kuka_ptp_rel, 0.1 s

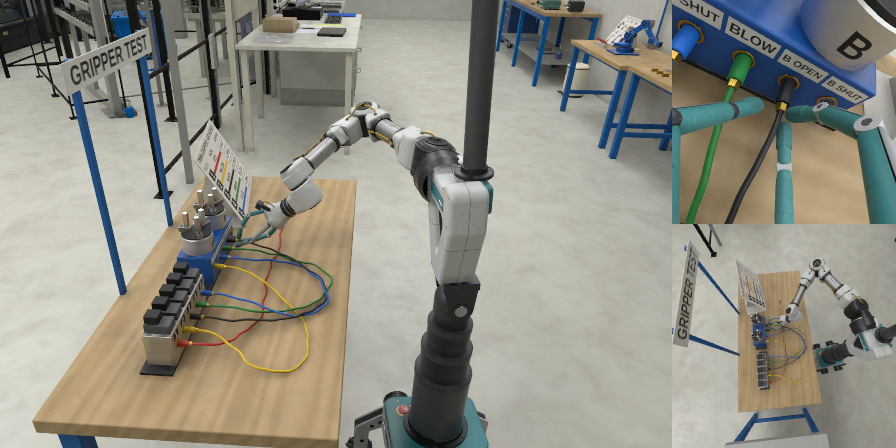R joints 100 74 -112 124 -151 64 -8, 596 -369 56, 74 -22 -64, -23 -97 7, 18, tips 0 -29 199, 7 4 200, -7 5 200. Torso joints 300. Base. Camera 386 1064 917, -6 -87 -49, -100 6 1

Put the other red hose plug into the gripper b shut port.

PTP_REL {A1 0.65, A2 0.46, A3 0.32, A4 0.63, A5 0.82, A6 0.51, A7 -0.67}
